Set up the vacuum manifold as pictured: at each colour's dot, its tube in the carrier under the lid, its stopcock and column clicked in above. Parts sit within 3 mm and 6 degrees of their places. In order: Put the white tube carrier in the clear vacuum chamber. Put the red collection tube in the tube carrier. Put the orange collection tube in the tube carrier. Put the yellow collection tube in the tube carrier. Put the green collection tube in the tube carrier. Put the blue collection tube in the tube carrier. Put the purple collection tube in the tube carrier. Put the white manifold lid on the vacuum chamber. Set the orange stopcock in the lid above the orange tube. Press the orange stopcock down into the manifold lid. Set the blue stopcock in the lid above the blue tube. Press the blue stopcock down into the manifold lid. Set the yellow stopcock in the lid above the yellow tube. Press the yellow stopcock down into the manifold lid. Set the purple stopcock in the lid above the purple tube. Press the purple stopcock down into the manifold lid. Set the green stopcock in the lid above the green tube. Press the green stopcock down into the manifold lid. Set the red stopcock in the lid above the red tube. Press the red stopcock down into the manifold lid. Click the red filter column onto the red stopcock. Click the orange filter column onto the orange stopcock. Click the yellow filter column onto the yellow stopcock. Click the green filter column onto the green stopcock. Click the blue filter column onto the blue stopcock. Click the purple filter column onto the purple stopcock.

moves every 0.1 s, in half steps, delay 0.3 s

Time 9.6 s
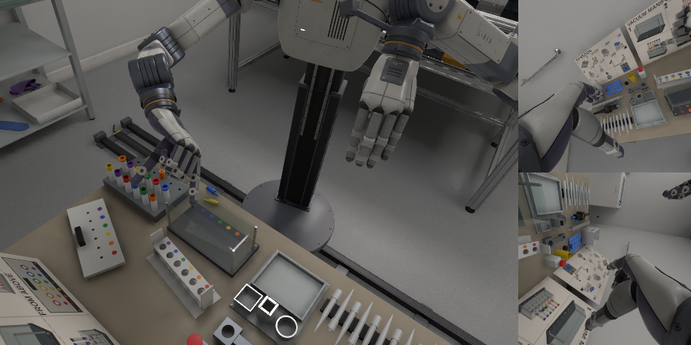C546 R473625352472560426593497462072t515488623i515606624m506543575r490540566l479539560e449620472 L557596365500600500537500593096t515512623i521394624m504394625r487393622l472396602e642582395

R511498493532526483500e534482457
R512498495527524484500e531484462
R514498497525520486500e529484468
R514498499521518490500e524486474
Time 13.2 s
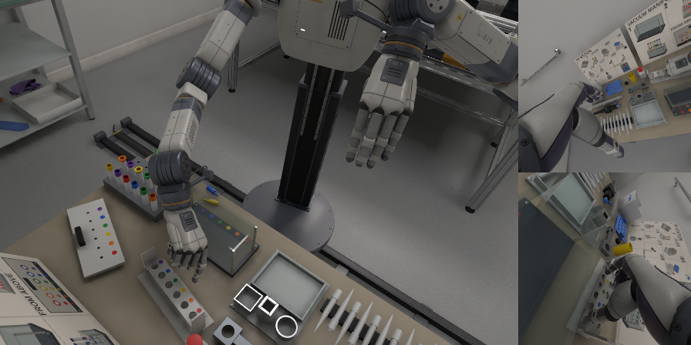C546 R478684350474593475570500429053t515500625i515592625m506543575r490540566l479539560e475632459 L557596365500600500537500593096t515512623i521394624m504394625r487393622l472396602e642582395

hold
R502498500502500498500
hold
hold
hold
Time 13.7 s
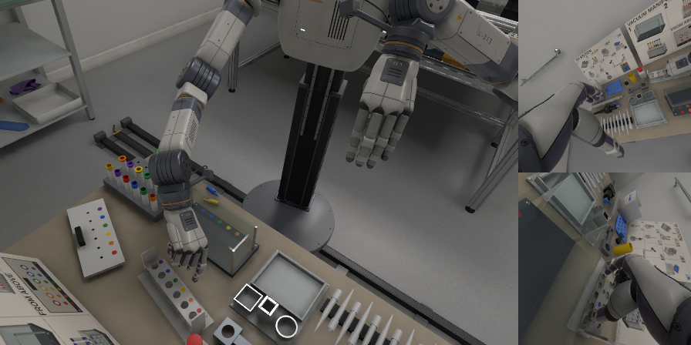C546 R478684350474593475570500429053t515500625i515593625m506543575r490540566l479539560e474632459 L557596365500600500537500593096t515512623i521394624m504394625r487393622l472396602e642582395

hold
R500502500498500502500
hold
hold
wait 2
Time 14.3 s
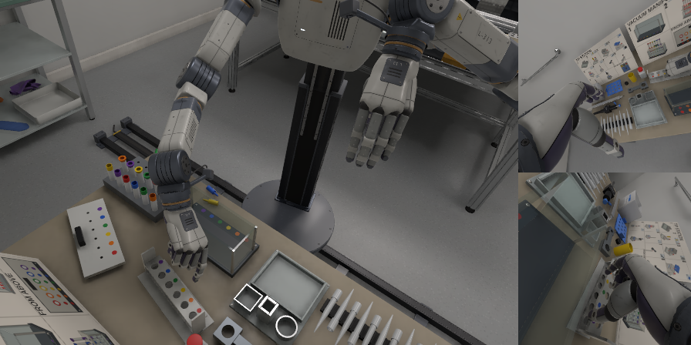C546 R478684350474593475570500429053t515500625i515593625m506543575r490540566l479539560e475632459 L557596365500600500537500593096t515512623i521394624m504394625r487393622l472396602e642582395

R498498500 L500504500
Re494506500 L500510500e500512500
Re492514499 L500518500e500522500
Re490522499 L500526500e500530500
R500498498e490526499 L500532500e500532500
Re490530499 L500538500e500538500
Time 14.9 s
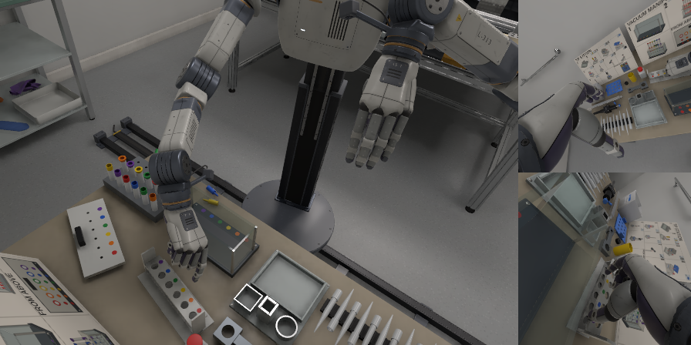C546 R478683350474593474570500429053t515500625i515593625m506543575r490540566l479539560e474633459 L557597365500600500537500593096t515512623i521394624m504394625r487393622l472396602e642583395

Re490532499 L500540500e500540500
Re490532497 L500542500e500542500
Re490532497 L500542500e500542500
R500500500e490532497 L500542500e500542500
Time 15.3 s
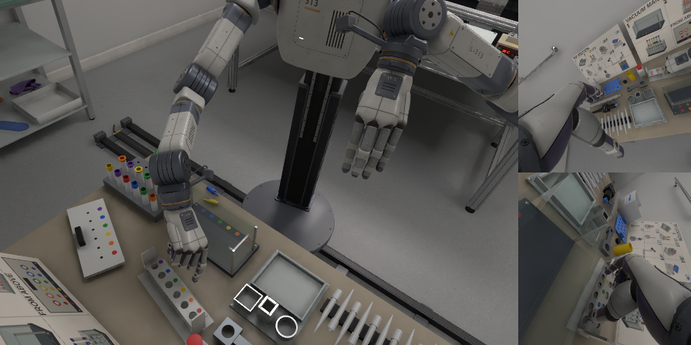C546 R478684350474593474570500429053t515500625i515593625m506543575r490540566l479539560e472638459 L557603365500600500537500593096t515512623i521394624m504394625r487393622l472396602e642590395

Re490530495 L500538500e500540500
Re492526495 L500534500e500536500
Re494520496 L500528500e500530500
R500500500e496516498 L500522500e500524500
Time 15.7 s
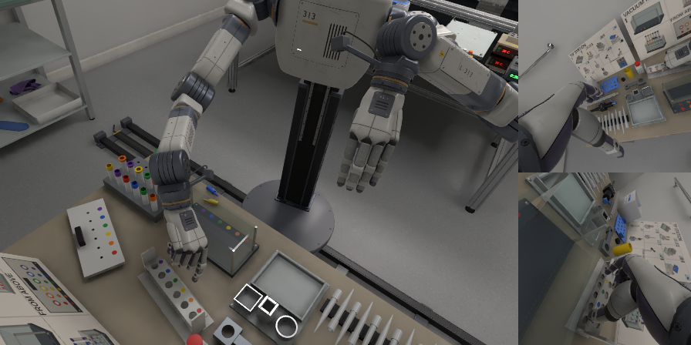C546 R478683350474593474570500429053t515500625i515593625m506543575r490540566l479539560e470644459 L557612365500600500537500593096t515512623i521394624m504394625r487393622l472396602e642598395

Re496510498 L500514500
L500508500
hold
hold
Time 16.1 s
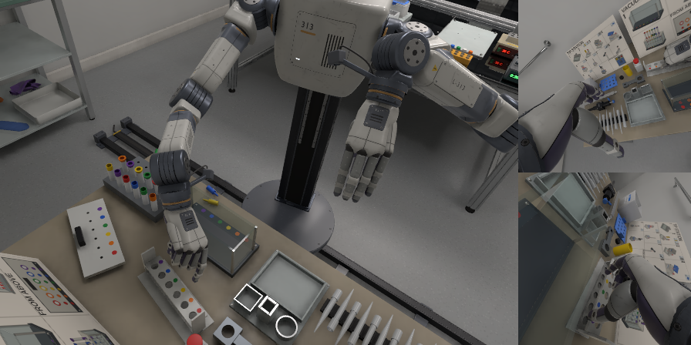C546 R478683350474593474570500429053t515500625i515593625m506543575r490540566l479539560e469649458 L557618365500600500537500593096t515512623i521394624m504394625r487393622l472396602e642604395

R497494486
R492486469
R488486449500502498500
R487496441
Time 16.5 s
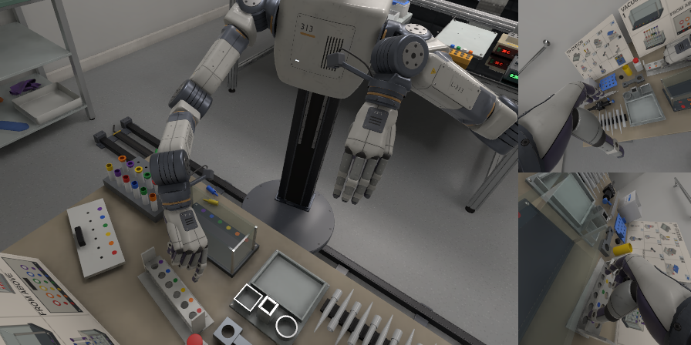C546 R478683350474593475570500429053t515500625i515593625m506543575r490540566l479539560e469649458 L557618365500600500537500593096t515512623i521394624m504394625r487393622l472396602e642605395

R490510451500504500500
R493518467
R495514486
hold
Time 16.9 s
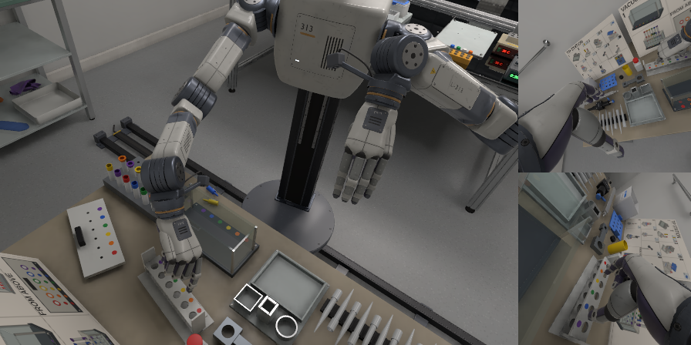C546 R475682342475594475569500428053t515500625i515593625m506543575r490540566l479539560e473641450 L557618365500600500537500593096t515512623i521394624m504394625r487393622l472396602e642605395

R500500500500500500500
hold
hold
R500510500
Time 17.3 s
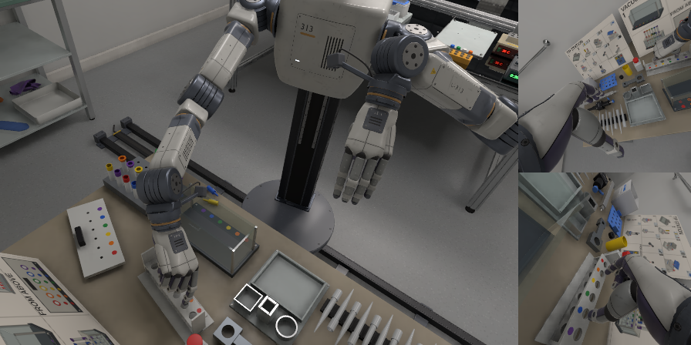C546 R474684337474593475568500427053t515500625i515593625m506543575r490540566l479539560e477637446 L557619365500600500537500593096t515512623i521394624m504394625r487393622l472396602e642605395

R500520502
R500524502500502500500
R500520500
R500516500
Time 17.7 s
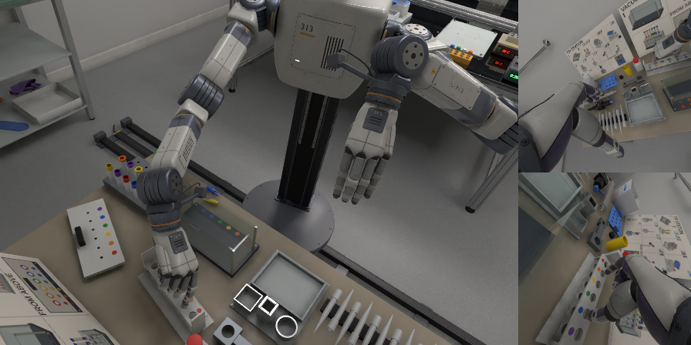C546 R474685338474594476568500427053t515500625i515593625m506543575r490540566l479539560e478637445 L557618365500600500537500593096t515512623i521394624m504394625r487393622l472396602e642605395

R500514500
R500510500t500503500i500495500m500500499
R500506500t501511501i501488501m500500497r500500497l500500498
Rt501517500i501482500
